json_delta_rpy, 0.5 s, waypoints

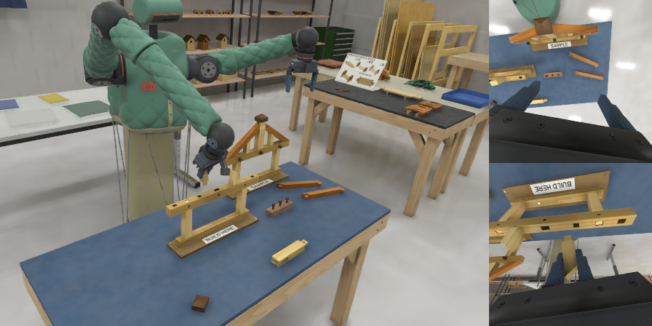R 756 32 1030, -50 -8 -86, 38 -91 -15, 21. L 530 531 1252, 0 0 -100, 0 100 0, 110. Base. Camera 1867 -348 1651, -81 39 -44, 40 91 8

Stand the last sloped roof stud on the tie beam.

{"right": {"position": {"x": 3.3, "y": -7.8, "z": -37.8}, "rotation": {"roll": -9.6, "pitch": 1.5, "yaw": -3.2}, "grip": 0.00}, "left": {"position": {"x": -0.1, "y": -0.4, "z": 0.3}, "rotation": {"roll": 0.1, "pitch": -0.1, "yaw": 0.0}}, "base": {"forward": 0.3, "left": 0.6, "turn_left": 0.0}}
